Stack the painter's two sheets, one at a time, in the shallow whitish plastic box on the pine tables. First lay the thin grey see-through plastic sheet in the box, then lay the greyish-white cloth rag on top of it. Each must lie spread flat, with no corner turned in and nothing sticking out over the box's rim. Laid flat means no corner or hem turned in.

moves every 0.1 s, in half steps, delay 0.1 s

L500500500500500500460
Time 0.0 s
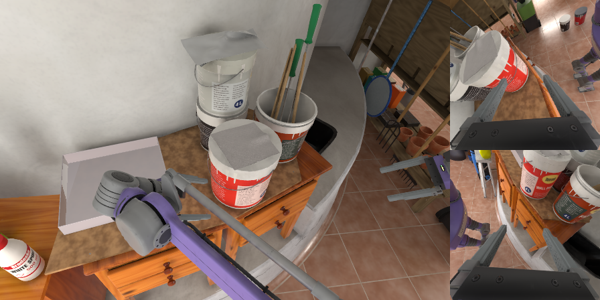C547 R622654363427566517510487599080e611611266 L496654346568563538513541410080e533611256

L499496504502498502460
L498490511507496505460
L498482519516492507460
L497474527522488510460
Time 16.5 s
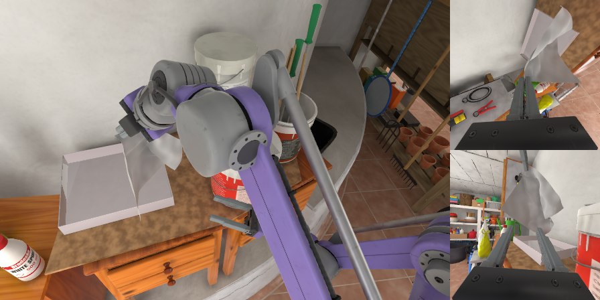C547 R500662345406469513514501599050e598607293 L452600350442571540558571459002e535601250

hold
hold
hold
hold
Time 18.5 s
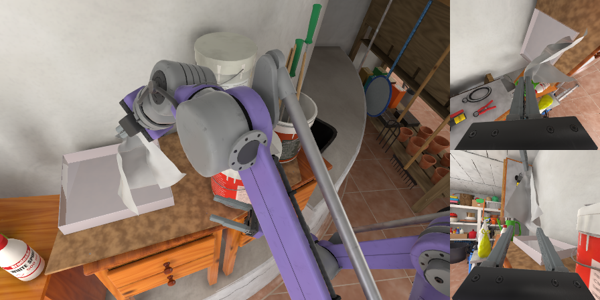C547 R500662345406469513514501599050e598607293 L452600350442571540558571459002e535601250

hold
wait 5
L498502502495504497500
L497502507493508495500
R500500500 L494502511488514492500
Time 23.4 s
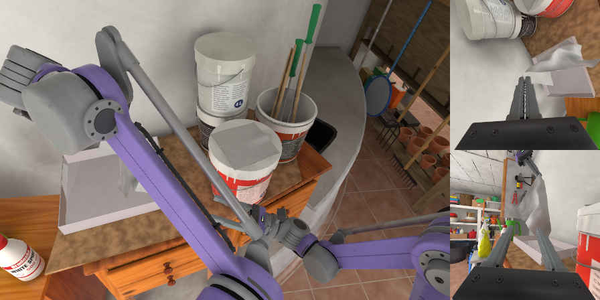C547 R500662345406469513514501599050e598607293 L444600369506571570494570429001e509605274

hold
hold
hold
hold
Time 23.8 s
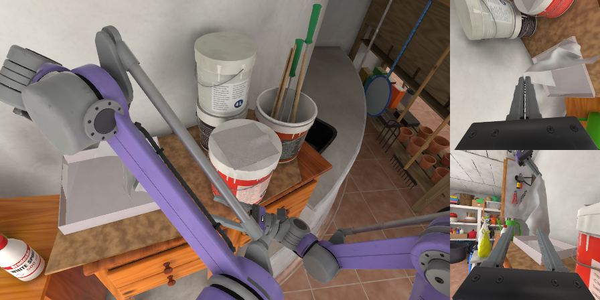C547 R500662345406469513514501599050e598607293 L444600369506571570494570429001e509605274

hold
hold
hold
hold
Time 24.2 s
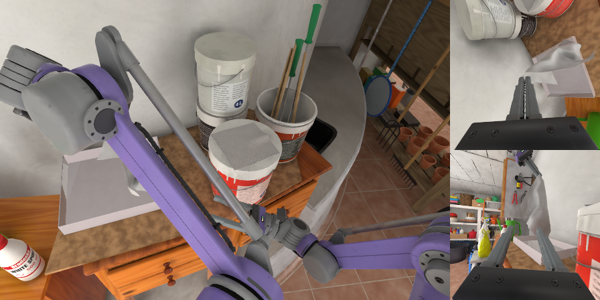C547 R500662345406469513514501599050e598607293 L444600369506571570494570429001e509605274

hold
hold
hold
hold
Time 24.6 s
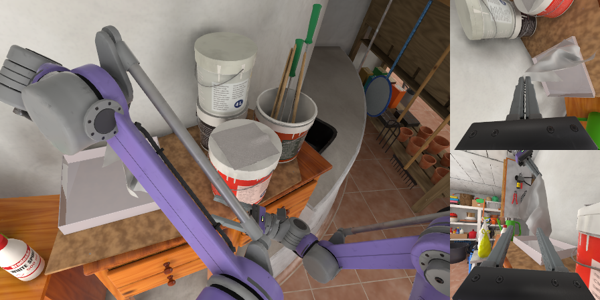C547 R500662345406469513514501599050e598607293 L444600369506571570494570429001e509605274

hold
hold
hold
hold
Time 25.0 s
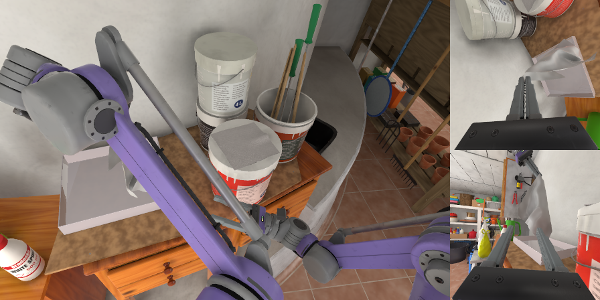C547 R500662345406469513514501599050e598607293 L444600369506571570494570429001e509605274

hold
hold
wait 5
R485498499502502500500
R469494498506504501500
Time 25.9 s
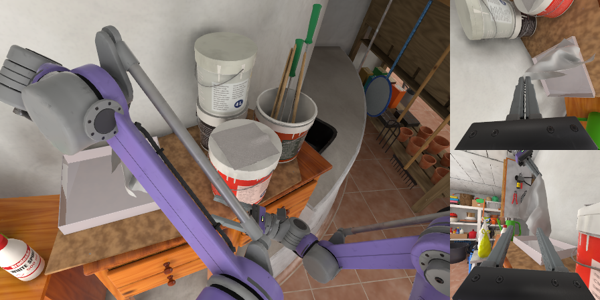C547 R500662345406469513514501599050e598607293 L444600369506571570494570429001e509605274

R448490496508508500500
R434488495510510500500
R423486493512510500500
R419484492514512499500
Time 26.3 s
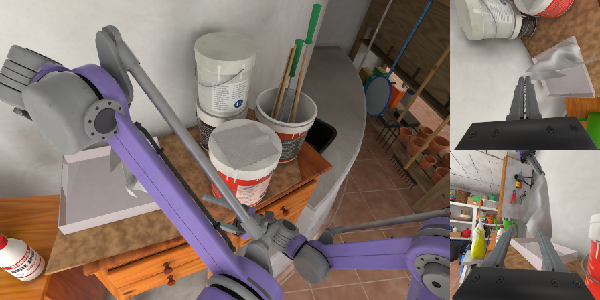C547 R490660344406468516519495598050e595608293 L444600369506571570494570429001e509605274

R419484492514512499500
R419484494512512500500
R424484495512512500500
R428484496510510498500
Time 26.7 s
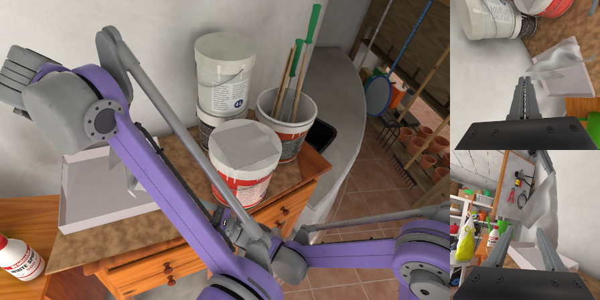C547 R472656343408467521527485595050e588610292 L444600369506571570494570429001e509605274

R437484502508506498500
R446484507504504501500
R455486507
R461486508
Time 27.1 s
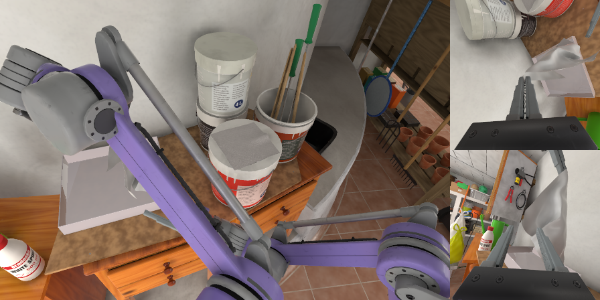C547 R458653343409466524532479593050e582612292 L444600369506571570494570429001e509605274

R465486509
R467488509
R469490508
R475490507
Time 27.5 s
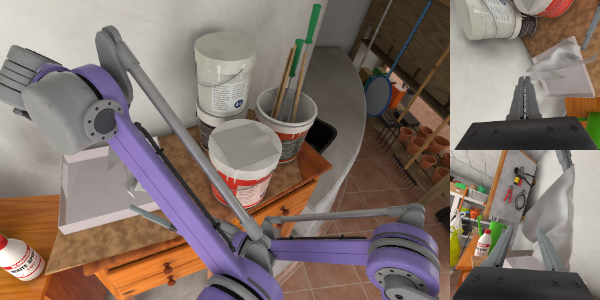C547 R450650345409466524532480593050e579614293 L444600369506571570494570429001e509605274

R487494505
R496498501
R500500500
hold
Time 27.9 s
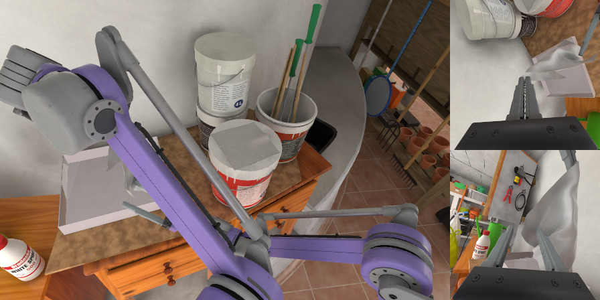C547 R447649346409466524532480592050e578615293 L444600369506571570494570429001e509605274

R500500500500500500460
R500500500500500500460
R500500500500500500460
R500500500500500500464
hold
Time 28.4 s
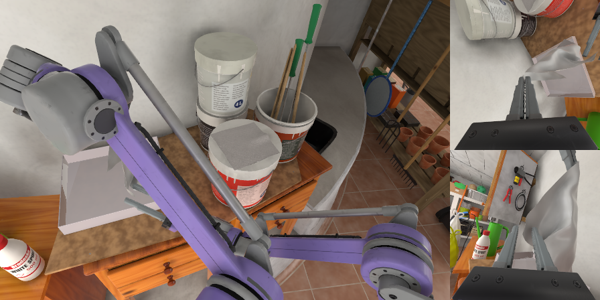C547 R447649346409466524532480592022e578615293 L444600369506571570494570429001e509605274

hold
hold
hold
hold
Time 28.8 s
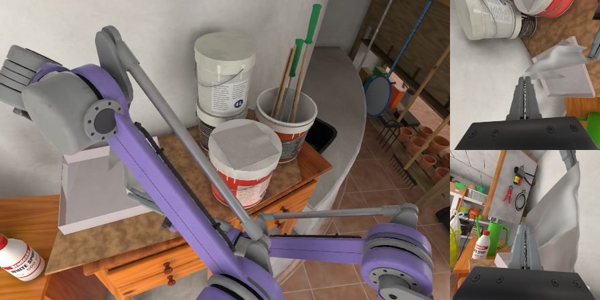C547 R447649346409466524532480592002e578615293 L444600369506571570494570429001e509605274

hold
hold
hold
hold
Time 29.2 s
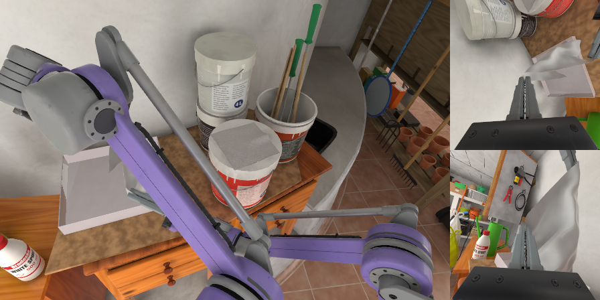C547 R447649346409466524532480592002e578615293 L444600369506571570494570429001e509605274

hold
hold
hold
hold
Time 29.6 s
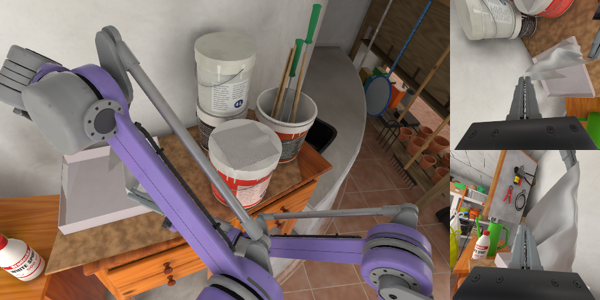C547 R447649346409466524532480592002e578615293 L444600369506571570494570429001e509605274

hold
hold
hold
hold
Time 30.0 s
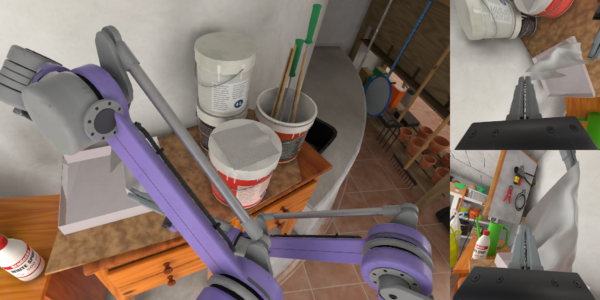C547 R447649346409466524532480592002e578615293 L444600369506571570494570429001e509605274

hold
hold
hold
hold
hold
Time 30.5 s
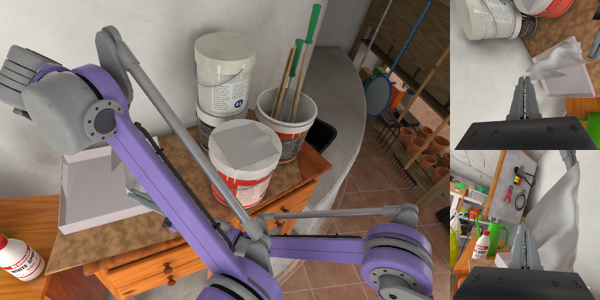C547 R447649346409466524532480592002e578615293 L444600369506571570494570429001e509605274

hold
hold
hold
hold
R501498504503500495500 L492502502502500500500
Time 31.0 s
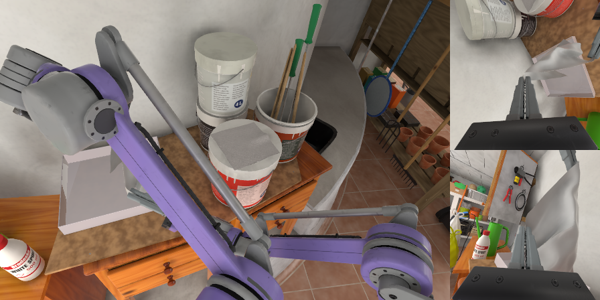C547 R447649346409466524532480592002e578615293 L444600369506571570494570429001e509605274

R500496510508500488500 L484504501
R497492517511500482500 L472506504504498499500
R498486519514500477500 L465506507506496501500
R498484523517502474500 L457508509508496500500
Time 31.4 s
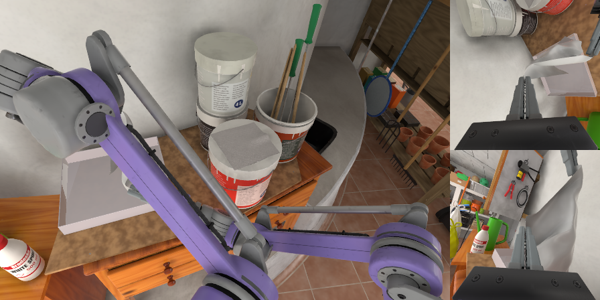C547 R447647348406474522530471591002e580613293 L440601370506569572495572431001e508605275

R499484527518502470500 L451510508508496500500
R498484529520502469500 L449510510508496498500
R498484531520504469500 L449510510508496500500
R500484531520506469500 L449510508510496500500
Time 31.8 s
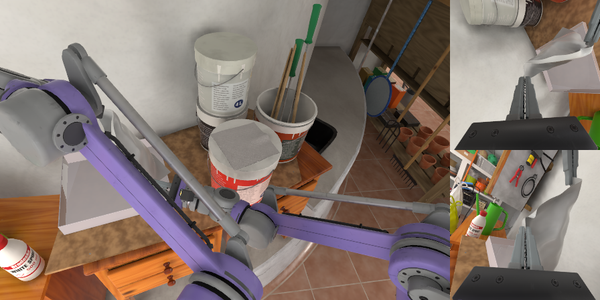C547 R446644354403491521523453585002e587610291 L430603372504565576498576435001e503607276

R502482532520508469500 L449512508510498500500
R500482533521508471500 L447512511510498500500
R499482537523508473500 L445514513510496500500
R498484541525508473500 L448518515510496500500
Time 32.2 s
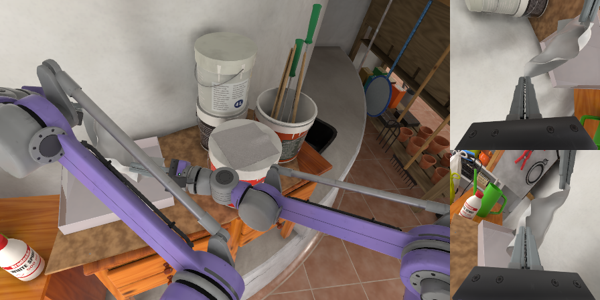C547 R446640361404509526515437576002e590608290 L419606374502559581499581441001e497610278

R497486546525508474500 L450522516510498500500
R496490550526508476500 L451528520510498500500
R493492556528508476500 L450534524510498500500
R492494561528508476500 L453540528511500502500
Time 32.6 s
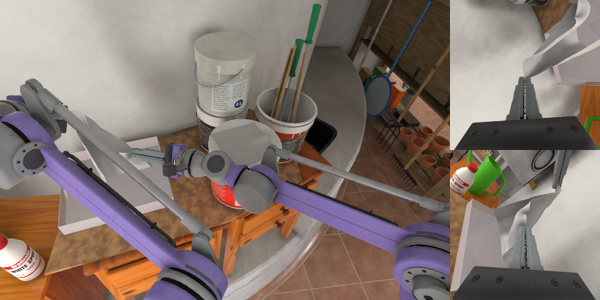C547 R446637371409521535505422562002e588609291 L408611378501553585500585447001e491613279

R491498567528508476500 L455546529513500502500
R488500574528508476500 L460552535512500500500
R487504578528508476500 L461556538512500500500
R486508580528506476500 L461560540512500500500
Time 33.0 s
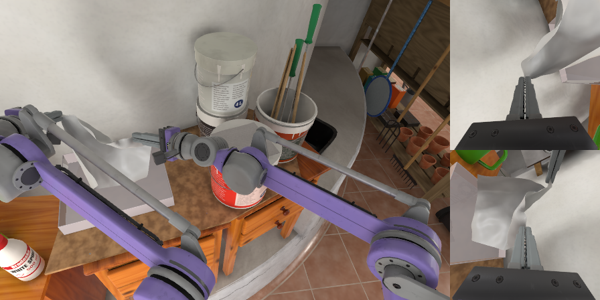C547 R443637386415529545493411545002e582614296 L399621384501545589500589455001e487616281

R484508583528506476500 L461562540512498500500
R484510581526508478500 L464560542512498500500
R485512577523512483500 L466556546512500500500
R484514571520514490500 L471548547510500500500
